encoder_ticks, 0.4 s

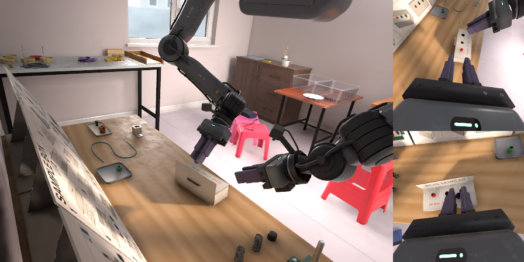R joints 29 17 -119 91 79 -66 -138, 328 -35 889, 73 1 -68, 1 -100 0, 15. L joints 40 56 -86 92 -26 24 -155, 365 152 938, 1 -83 -56, -100 -1 -1, 24. Torso joints 619. Base. Camera 861 403 1285, -70 -59 -41, -68 73 9
2381,2236,696,3085,2946,1296,478,15,2499,2684,1064,3100,1752,2321,283,24,619,0,0,2048

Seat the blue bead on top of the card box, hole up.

2345,2165,728,2989,2893,1297,517,9,2498,2683,1064,3099,1753,2321,283,24,619,0,0,2048
